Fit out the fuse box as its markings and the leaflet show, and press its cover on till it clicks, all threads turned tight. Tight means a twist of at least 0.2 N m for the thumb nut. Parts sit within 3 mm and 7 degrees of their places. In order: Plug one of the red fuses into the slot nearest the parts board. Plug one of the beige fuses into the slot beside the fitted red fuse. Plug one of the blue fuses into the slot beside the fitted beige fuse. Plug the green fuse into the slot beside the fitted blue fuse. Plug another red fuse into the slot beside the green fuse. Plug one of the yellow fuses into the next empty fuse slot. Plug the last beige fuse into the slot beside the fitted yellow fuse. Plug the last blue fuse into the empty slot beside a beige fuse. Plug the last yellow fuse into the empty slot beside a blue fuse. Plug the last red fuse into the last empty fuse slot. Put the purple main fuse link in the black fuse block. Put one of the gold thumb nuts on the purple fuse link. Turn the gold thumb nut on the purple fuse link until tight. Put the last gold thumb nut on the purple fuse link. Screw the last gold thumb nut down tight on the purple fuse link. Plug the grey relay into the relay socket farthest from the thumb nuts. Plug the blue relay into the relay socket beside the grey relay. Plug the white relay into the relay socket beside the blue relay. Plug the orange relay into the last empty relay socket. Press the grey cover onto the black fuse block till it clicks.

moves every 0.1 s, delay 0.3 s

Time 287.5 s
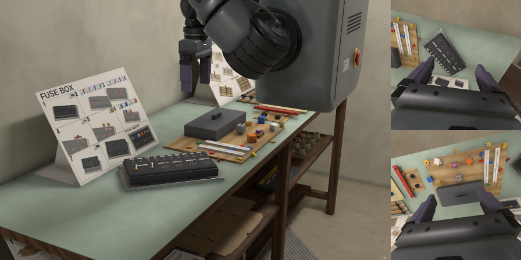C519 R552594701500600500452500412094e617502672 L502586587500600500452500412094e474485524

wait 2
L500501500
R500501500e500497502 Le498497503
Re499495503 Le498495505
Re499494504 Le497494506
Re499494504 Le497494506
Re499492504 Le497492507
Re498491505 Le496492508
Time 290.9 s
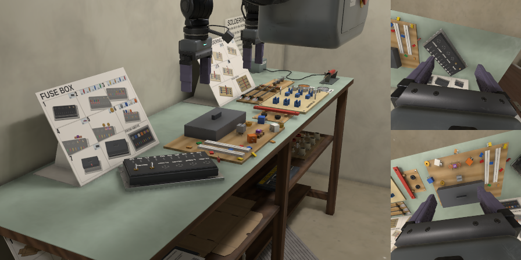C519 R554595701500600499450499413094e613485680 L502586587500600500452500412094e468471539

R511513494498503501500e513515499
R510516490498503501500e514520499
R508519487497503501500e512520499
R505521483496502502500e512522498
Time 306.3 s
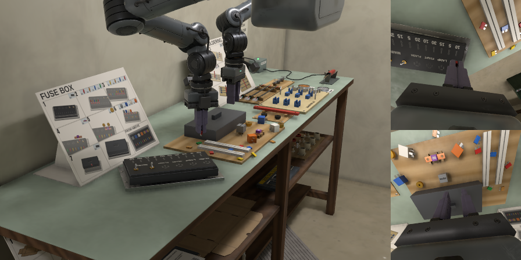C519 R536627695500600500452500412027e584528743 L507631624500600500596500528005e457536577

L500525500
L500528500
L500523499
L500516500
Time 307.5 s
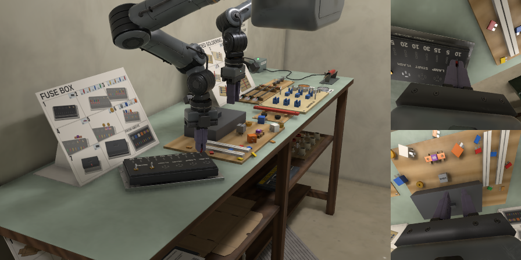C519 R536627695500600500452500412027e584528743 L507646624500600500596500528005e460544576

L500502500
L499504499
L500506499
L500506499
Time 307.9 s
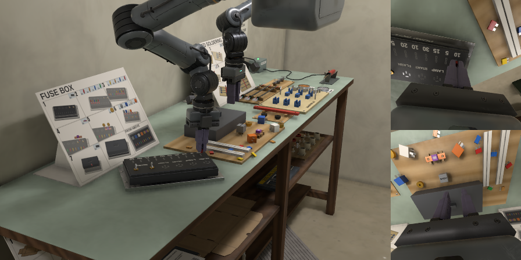C519 R536627696500600500452500412027e584528743 L507647625497600498596504527005e462544579

L500507499
L500509499
L500511499
hold
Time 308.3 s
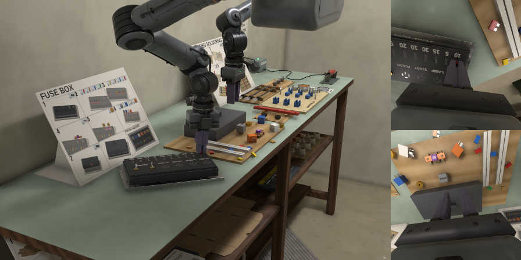C519 R536627695500600500452500412027e584528743 L507648625497600499596503527005e462545579

hold
L500502499
L500500500
hold
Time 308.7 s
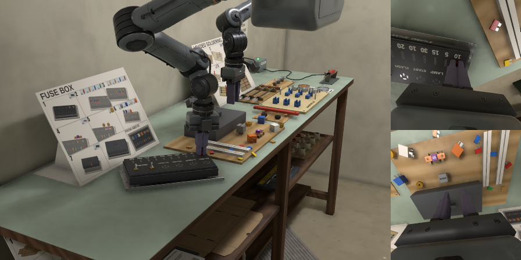C519 R536627695500600500452500412027e584528743 L507649625497600499596503527005e462546579

hold
L500500500500500500510
L500500500500500500509
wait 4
R497502498500496500500 L499498500
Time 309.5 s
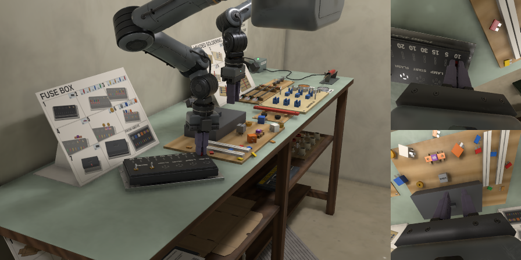C519 R536627695500600500452500412027e584528743 L507649625497600499596503527014e462546579

R491505493500489500500 L500496500
R482510486500479500497 L499492499
R473516479500467500500 L498488498
R466520475500458500500 L493484493
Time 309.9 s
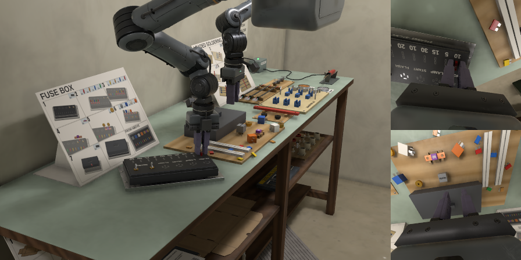C519 R535628695500600500456500410027e583528743 L507649625497600499596503527014e462546579

R462522472500454500500e449513479 L486481485
R461522471500452500500e448510476 L477480474500499499500
R460522470500452501500e451509472 L470480465
R463522471500454501500e455508470 L466479460501500499500
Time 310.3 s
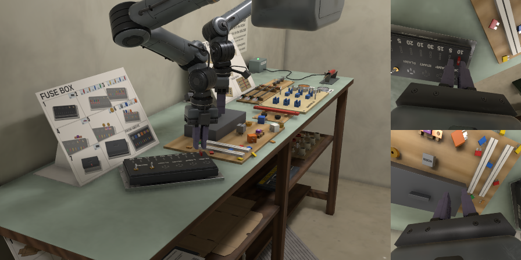C519 R523635685500600500508500400025e568534738 L505643622497600499596503527014e460543578

R465522474500456500500 L464478459501501498500
R471520479500464500500 L468481463
R481517486500476501500 L473484470500500499500
R492512494500487500500 L483489480e500483470
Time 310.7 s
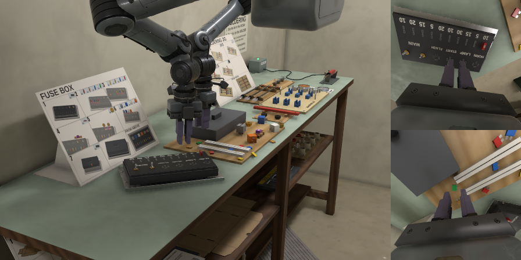C519 R506645673500600500571500429024e547538726 L492633607498600500596502528014e452533558

R497506498 L491495490
R499502500 L496498497
hold
hold
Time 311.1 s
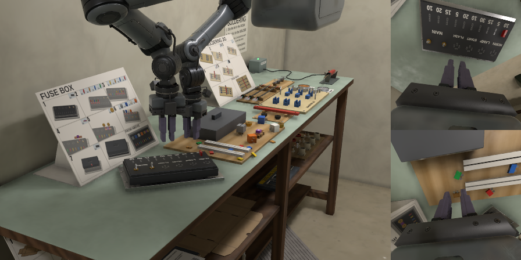C519 R499652667501600500590499456024e537541716 L482627595500600500596500528014e451524538

hold
hold
R500504500
R499508500500500501500
R499512499
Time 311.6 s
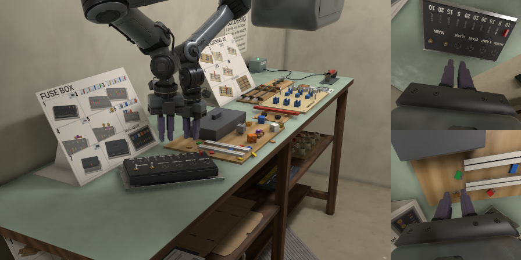C519 R499652667500600500589499455024e537541716 L481627595500600500596500528014e451523537

R500514500
R500513500
R500509500
R500505500
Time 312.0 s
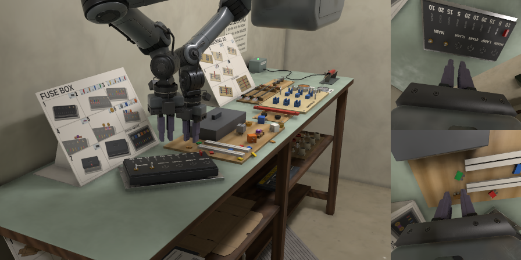C519 R499655667500600500589500455024e537543715 L481627595500600500596500528014e451523537

R500502500
hold
hold
hold
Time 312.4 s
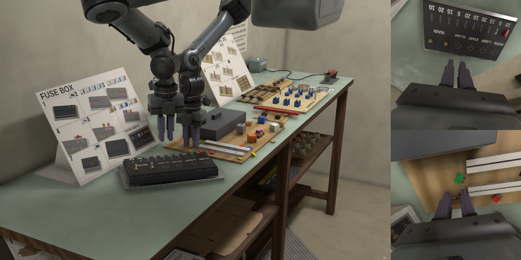C519 R499660667500600500589500455024e537545713 L481627595500600500596500528014e451523537

hold
R500500499
hold
hold
hold
R500500500500500500490
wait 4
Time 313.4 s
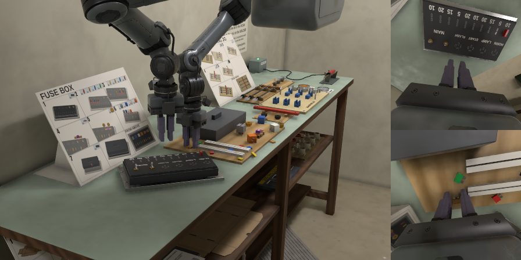C519 R499660667500600500589500455024e537546713 L481627595500600500596500528014e451523537

hold
R500497500 L504500502502499498500
R500493500 L511500506504497495500
R502487495498502503500 L521499512506494490500
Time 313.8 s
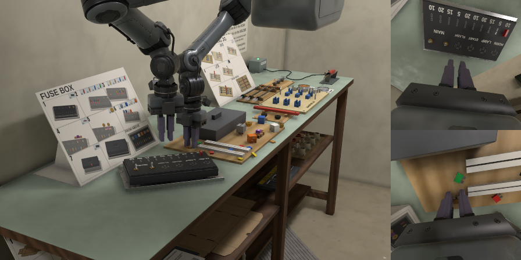C519 R499660667500600500589500455018e537546713 L481627595500600500596500528014e451523537

R507479487495505507500 L533497520509492484500
R513474478490510512500e527494528 L542496525512490479500
R517472466484514518500e542499532 L546496527513489477500
R521470458479516520500 L547495527512489476500
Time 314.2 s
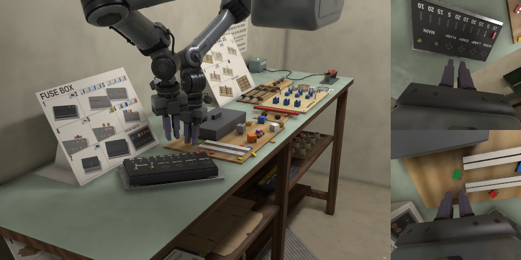C519 R499655665496600498588502453018e538544715 L488627599511599507593488533014e452524534

R522468455476517521500 L546494527511489475500
R521468457476517519500e570522515 L539495526509490477500
R519471463477515517500e564523505 L529497522507493482500
R514477474482511513500 L518499517505496489500
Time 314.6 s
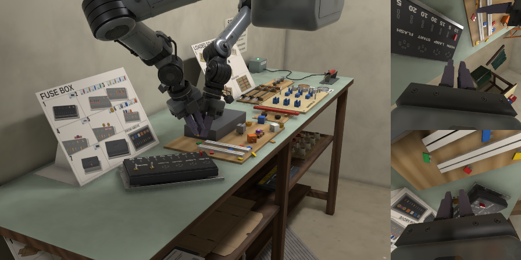C519 R507642650469592477575509434018e555544728 L508625611540587528576451542014e455531528

R508486485489506509500 L506500510502498495500
R503494492495503505500 L500500504
R501499497498501502500
hold
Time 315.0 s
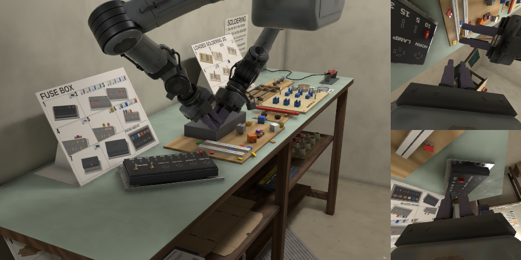C519 R515631636445574460559501419018e579552732 L519624619555573540559432543014e458538528

L500500501
R500500500
L498501504
L496503511
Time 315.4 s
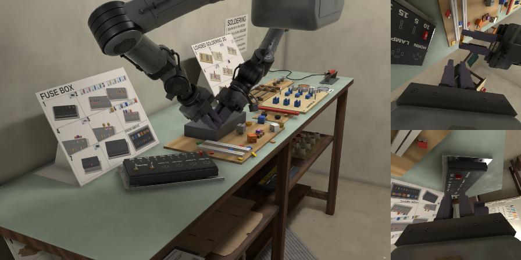C519 R515630635442571459558500419018e583554731 L518624620556573540559431543014e458539528

L493504519500501499500e495502520
L491506525e495503525
L491506524e497504523
L494505518
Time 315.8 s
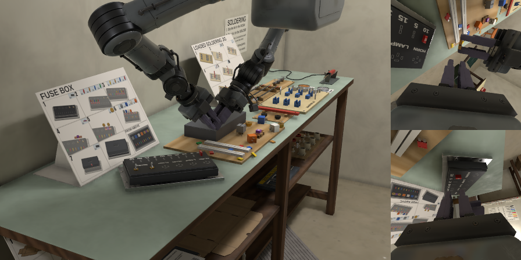C519 R516630634442571459558500419018e583554731 L517625624556572540558431543014e457539533

L496504511
hold
L500500501500500501486
hold
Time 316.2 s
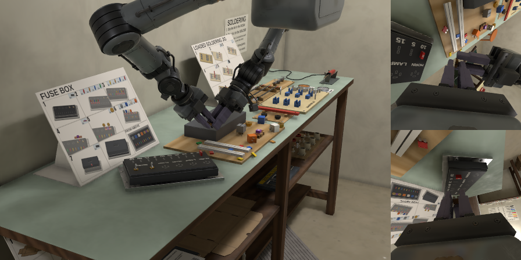C519 R515630635442571459558500419018e582554731 L514627632557572540558431543014e456541540

L500500500
hold
hold
hold
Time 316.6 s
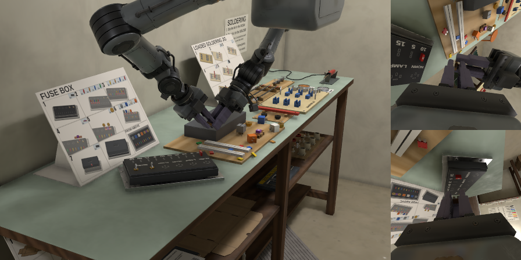C519 R515630635442571459558500419018e582554731 L514627633556573540559431543014e456541542

hold
hold
R500500500500500500510
R500500500500500500509
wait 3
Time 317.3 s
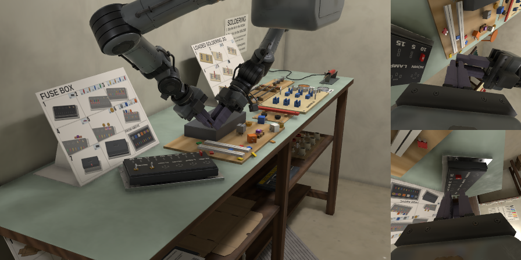C519 R515630635442571459558500419018e582554731 L514627633556573540559431543005e456541541

hold
R502499501 L499498499
R505497503501500499500 L496496497
R512499509502501495500 L493497495499502504500
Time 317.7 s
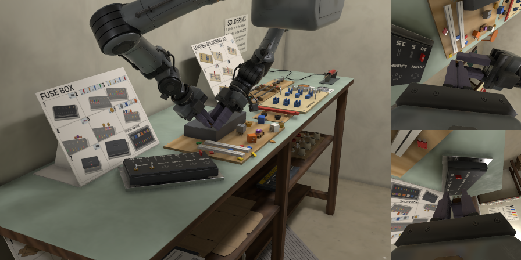C519 R515630635442571459558500419027e582554731 L514627633556573540559431543005e456541541

R519504516504502491500 L489500492497504510500
R527512523507503486500 L488508491494506517500
R534519526509503482500e499487508 L487517489490509524500
R537522528511504479500 L487522489487512528500
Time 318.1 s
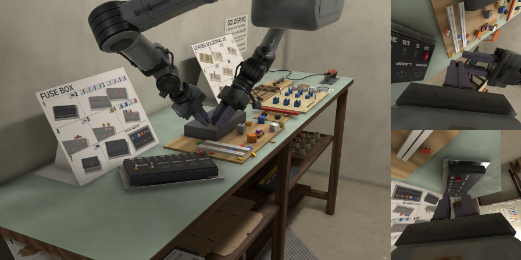C519 R519630637446575461557499418027e584552732 L511626631553576538563435542005e456539541

R537523531512505478500 L486523489486514529500
R537523531512505479500 L486522490486513526500
R538523530513505479500 L489521491488510521500
R534521528512505481500e477507492 L492518494491507514500
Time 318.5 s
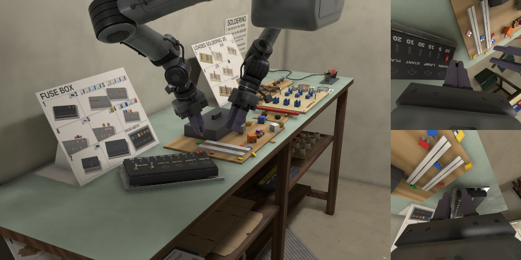C519 R534638649467591476552496415027e585547735 L506633626527595518587468538005e453536552

R527520523510504485500 L496515496495504508500
R519517516508503489500 L499511499
R511513507 L500508499
R503508502502500497500 L500504500e501499503
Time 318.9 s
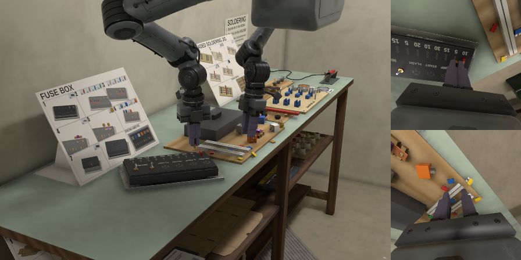C519 R549647662492600494545498411027e579548734 L501642623502600501596498528005e456537573

L500502501
hold
R501500499
hold
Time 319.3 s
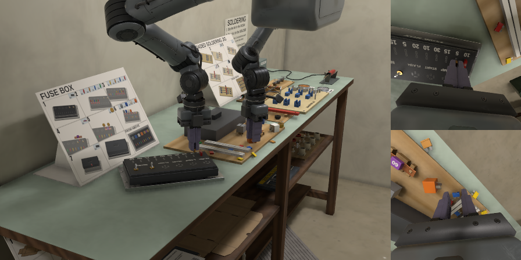C519 R553652665500600500543500410027e575551731 L501645623500600500596500528005e457539575

hold
R500506501499501500500 L500501500499500502500
R500512502499502501500 L500502500498500504500
R501515502 L501503501499500503500
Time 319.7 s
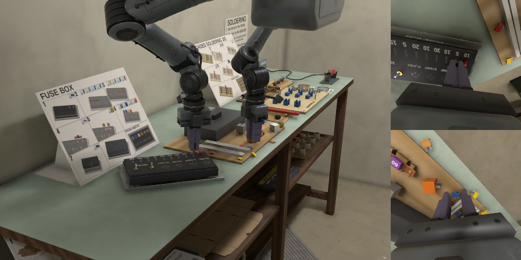C519 R553652665500600500543500410027e575551731 L501645623500600500596500528005e457538575

R500514500 L500503500
R499511499 L499504499
R499506500 L500505499
L500506499
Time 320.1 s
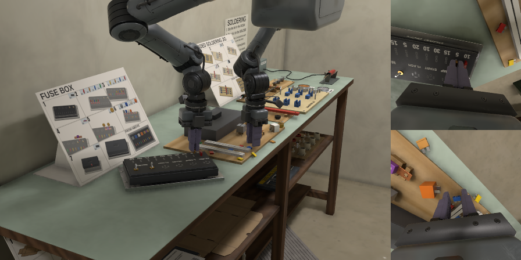C519 R553657665500600500541500409027e576552731 L501646623497600499596504528005e459539578

L500507499
L501508499
L501508499
R501500500
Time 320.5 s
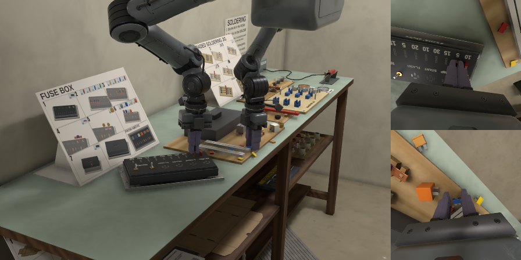C519 R553660665500600500541500409027e576553730 L501648623497600499596504528005e459540578

hold
L500502500
L500500500
L500499500
hold
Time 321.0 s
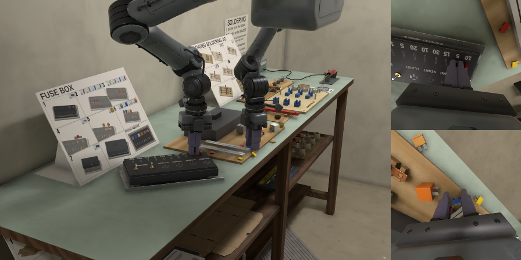C519 R553660665500600499541500409027e577553730 L501649623496600499596504528005e459541578

hold
R500500500500500500488 L500499500500500500510
L500499500500500500509
hold
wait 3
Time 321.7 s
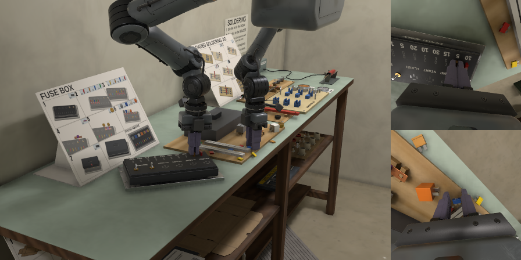C519 R553660665500600499541500409027e577553730 L501649623497600499596504528009e459541578

R500497500 L500498500
R499492501500500500496 L499494500
R498481503 L496486496
R497467506e496485509 L490477489
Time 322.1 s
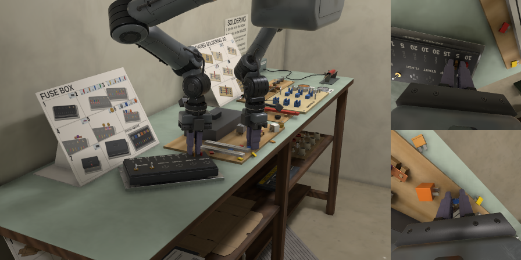C519 R553660665500600499541500409019e577553730 L501648623497600499596504528014e459541578

R493460511 L484470481500500499500
R488461517 L476466473501500498500
R487478520 L476468472501500498500
R486504522 L481475477500500498500
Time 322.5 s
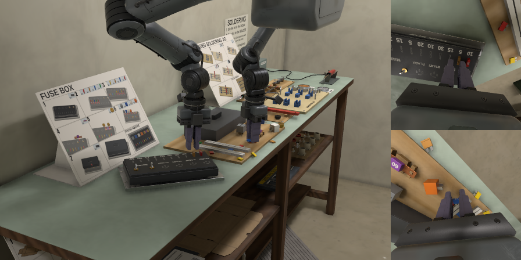C519 R552651666499600499541500409019e577550733 L499642621497600499596504528014e456537575

R488526520 L489485486
R491539515 L494493493
R494539509
R497529505e496509494
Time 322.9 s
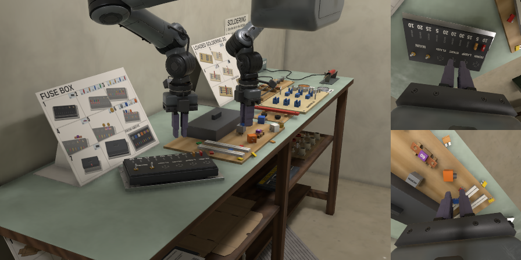C519 R546644676500600500541500409019e578543737 L489628609499600500596501528014e450524556

R499517502e496505496
R499507501
R500503500500500500510
R500501500500500500508
